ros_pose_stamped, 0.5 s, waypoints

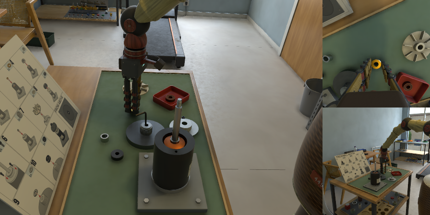R 620 -407 39, 0 0 -100, -57 -82 0, 32. Base. Camera 790 340 568, -27 -77 -57, -95 29 6
pose: {position: {x: 0.6197, y: -0.4065, z: 0.0386}, orientation: {x: -0.955, y: 0.297, z: -0.001, w: 0.000}}
gripper: {position: 0.0320}
base: {forward: 0.0000, left: 0.0000, turn_left: 0.000}

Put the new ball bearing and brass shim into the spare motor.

pose: {position: {x: 0.6198, y: -0.4064, z: 0.0385}, orientation: {x: -0.955, y: 0.297, z: -0.001, w: 0.000}}
gripper: {position: 0.0472}
base: {forward: 0.0001, left: 0.0000, turn_left: 0.000}
